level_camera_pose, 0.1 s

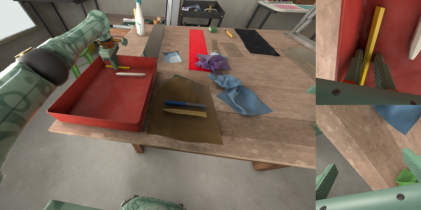R 409 208 165, 0 100 -1, 47 1 88, 110. L -236 347 556, 2 99 14, -14 14 -98, 20. Base. Head 8 52. Camera 366, 0 79 62, 100 0 0
R602552291500600499547501588110 L441587389502599514486514402020 B500500500 E500500

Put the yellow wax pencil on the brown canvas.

L441587389502599514486514402014
